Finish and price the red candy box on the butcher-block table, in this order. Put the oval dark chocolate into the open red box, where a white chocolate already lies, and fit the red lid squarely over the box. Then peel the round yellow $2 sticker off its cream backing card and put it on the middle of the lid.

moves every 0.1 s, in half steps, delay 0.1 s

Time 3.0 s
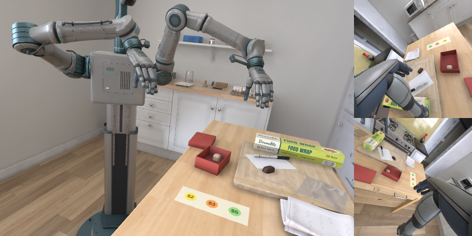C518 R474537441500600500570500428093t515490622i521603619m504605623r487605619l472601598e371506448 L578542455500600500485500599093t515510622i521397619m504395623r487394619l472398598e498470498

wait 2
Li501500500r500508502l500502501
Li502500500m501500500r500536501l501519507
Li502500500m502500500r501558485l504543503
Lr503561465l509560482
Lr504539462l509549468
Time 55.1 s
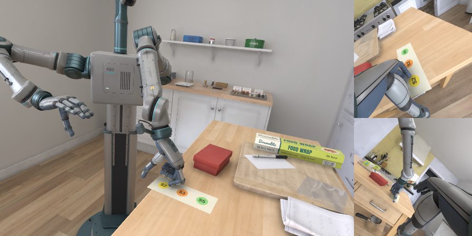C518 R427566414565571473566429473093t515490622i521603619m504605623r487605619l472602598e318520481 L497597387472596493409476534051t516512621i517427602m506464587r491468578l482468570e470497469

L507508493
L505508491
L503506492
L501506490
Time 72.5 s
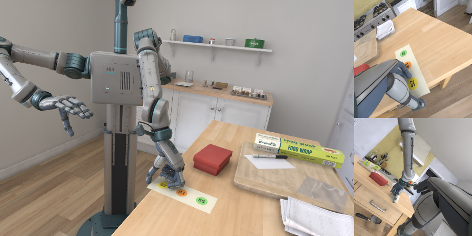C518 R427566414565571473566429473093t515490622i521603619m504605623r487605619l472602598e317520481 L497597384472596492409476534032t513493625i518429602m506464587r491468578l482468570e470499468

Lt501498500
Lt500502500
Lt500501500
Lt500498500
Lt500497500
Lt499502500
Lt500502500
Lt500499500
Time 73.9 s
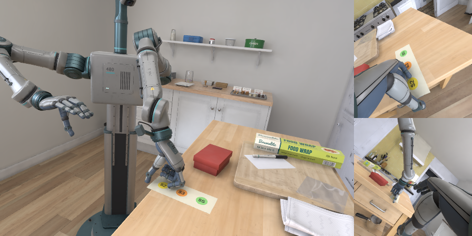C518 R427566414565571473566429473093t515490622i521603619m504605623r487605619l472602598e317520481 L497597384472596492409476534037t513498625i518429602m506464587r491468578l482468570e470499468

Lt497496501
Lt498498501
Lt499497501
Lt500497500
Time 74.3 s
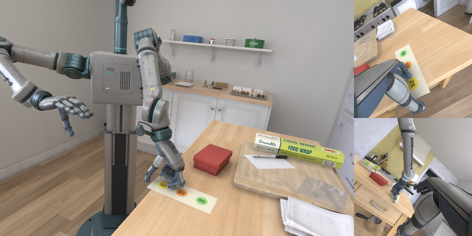C518 R427566414565571473566429473093t515490622i521603619m504605623r487605619l472602598e317520481 L497597384472596492409476534037t512499624i518429602m506464587r491468578l482468570e470499468

Lt500501500
Lt500499500
Lt501496500
Lt501496500
Lt500501500
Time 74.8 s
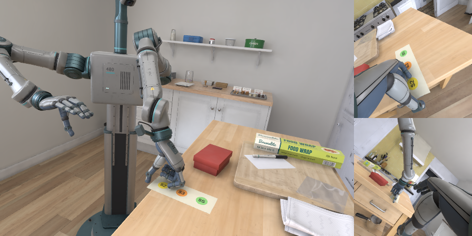C518 R427566414565571473566429473093t515490622i521603619m504605623r487605619l472602598e317520481 L497597384472596492409476534033t512494625i518429602m506464587r491468578l482468570e470499468

Lt499501500
Lt500498500
Lt500498500
Lt500502500
Lt500502500
Lt500499500
Lt503509497
Lt501506498
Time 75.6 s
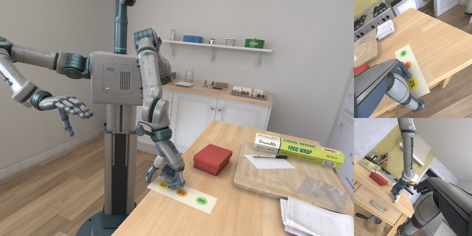C518 R427566414565571473566429473093t515490622i521603619m504605623r487605619l472602598e317520481 L497597384472596492409476534034t512495625i518429602m506464587r491468578l482468570e470499468

Lt499497501
Lt498478503
Lt499478502
Lt500487501
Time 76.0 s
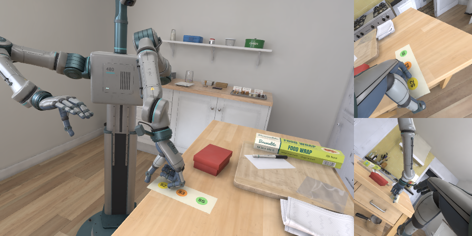C518 R427566414565571473566429473093t515490622i521603619m504605623r487605619l472602598e317520481 L497597384472596492409476534035t513497624i518429602m506464587r491468578l482468570e470499468

Lt499500500
Lt504503501
hold
Lt505500500
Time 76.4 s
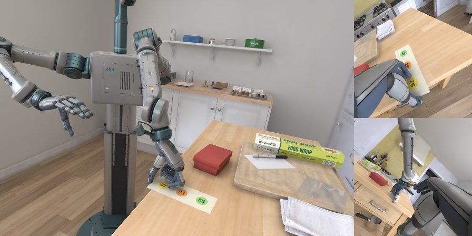C518 R427566414565571473566429473093t515490622i521603619m504605623r487605619l472602598e317520481 L497597384472596492409476534026t512487626i518429602m506464587r491468578l482468570e470499468

Lt504500500
Lt495499499
Lt495499500
Lt496499500
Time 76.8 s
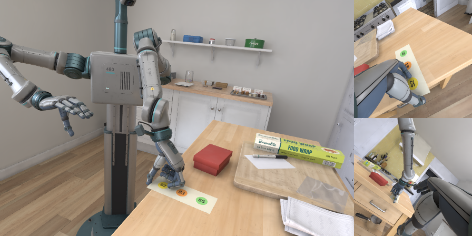C518 R427566414565571473566429473093t515490622i521603619m504605623r487605619l472602598e317520481 L497597384472596492409476534027t517489626i518429602m506464587r491468578l482468570e470499468

Lt496499500
Lt495499499
Lt500500499
Lt502500500
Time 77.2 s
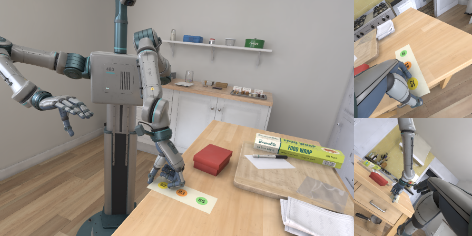C518 R427566414565571473566429473093t515490622i521603619m504605623r487605619l472602598e317520481 L497597384472596492409476534026t508488626i518429602m506464587r491468578l482468570e470499468

Lt506516498
Lt504508497
Lt501502499
Lt499481502
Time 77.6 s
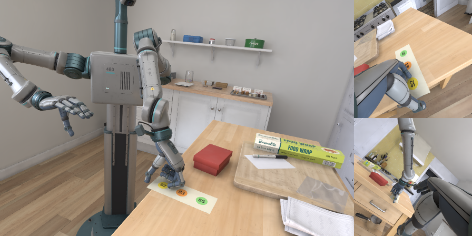C518 R427566414565571473566429473093t515490622i521603619m504605623r487605619l472602598e317520481 L497597384472596492409476534036t513497625i518429602m506464587r491468578l482468570e470499468

Lt500470501
Lt501475500
Lt501477499
Lt503480499
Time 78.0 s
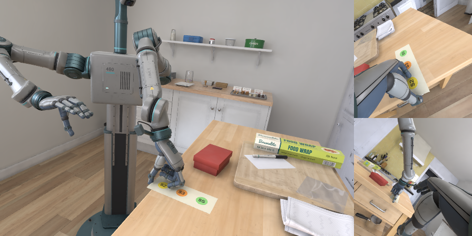C518 R427566414565571473565429473093t515490622i521603619m504605623r487605619l472602598e317520481 L496597385472596492409476534023t511483626i518427602m506464587r491468578l482468570e470498468

Lt505482499
Lt505482499
Lt504482499
Lt504482499
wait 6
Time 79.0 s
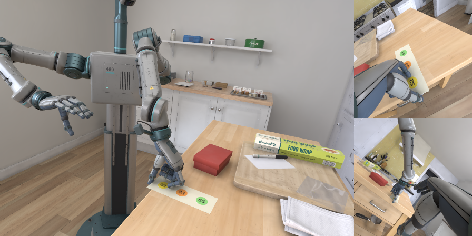C518 R427566414565571473565429473093t515490622i521603619m504605623r487605619l472602598e317520481 L496597385472596492409476534023t512483628i518426602m506464587r491468578l482468570e470498468

Lt504477496
Lt507468493
Lt509469493
Lt510473494
Lt509477495i500501503
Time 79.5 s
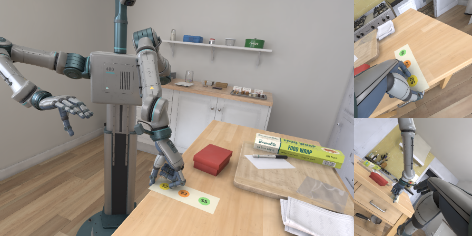C518 R427566414565571473566429473093t515490622i521603619m504605623r487605619l472602598e317520481 L496597385472596492409476534019t516477627i517423602m506464587r491468578l482468570e470498468

Lt508478495
hold
hold
Lt505477495
Lt504477495
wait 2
Lt503512498
Lt508515496
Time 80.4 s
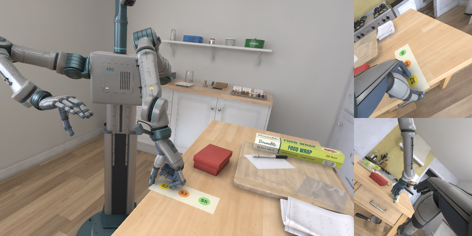C518 R427566414565571473565429473093t515490622i521603619m504605623r487605619l472602598e317520481 L496597385472596492409477534019t518478627i518424602m506464587r491468578l482468570e470498468

Lt509513496
Lt506508497
Lt494503499
Lt489501500
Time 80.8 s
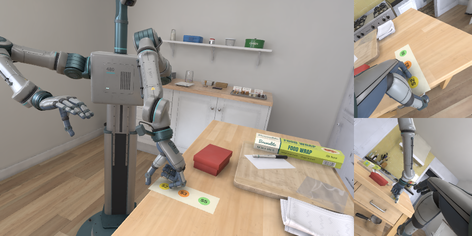C518 R428566414565571473566429473093t515490622i521603619m504605623r487605619l472602598e318520481 L497597384472596492409476534032t526492623i518428602m506464587r491468578l482468570e470498468

Lt490499500
hold
hold
Lt499500500
L496514501
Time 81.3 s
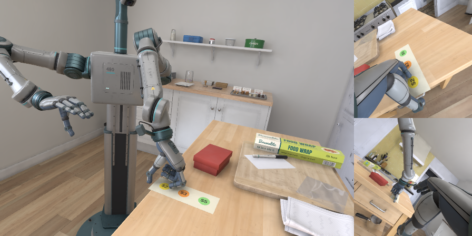C518 R427566414565571473566429473093t515490622i521603619m504605623r487605619l472602598e317520481 L497597384472596492409476534031t515492623i518428602m506464587r491468578l482468570e470498468

L498512500
L502510498
L503510495
L505508495
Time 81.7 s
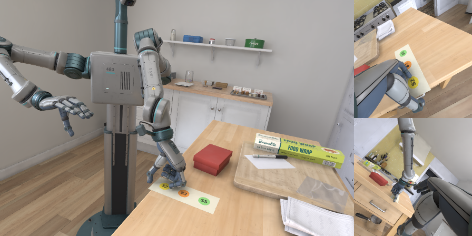C518 R427566414565571473566429473093t515490622i521603619m504605623r487605619l472602598e317520481 L498597384472596493409476534031t515492623i518428603m506464587r491468578l482468570e471499468

L503508495
L501508496
hold
L500508498
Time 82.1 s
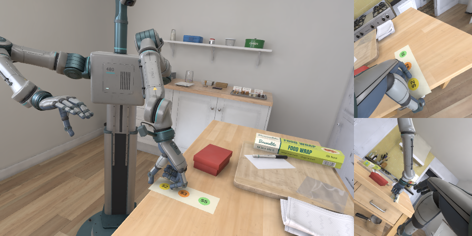C518 R427566414565571473566429473093t515490622i521603619m504605623r487605619l472602598e318520481 L499597383471596493409475534031t515492623i518429603m506464587r491468578l482468570e472499468

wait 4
L500510500
L500516500
L500520500
L500522500
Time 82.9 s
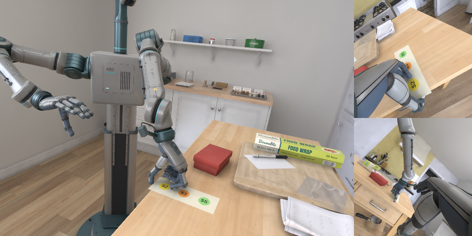C518 R427566414565571473566429473093t515490622i521603619m504605623r487605619l472602598e318520481 L499597383471596493409475534031t514492623i518430602m506464587r491468578l482468570e472499467

L500524500t505502499
L498524500t509504498
L498524500t510504498
L498526500t509503498
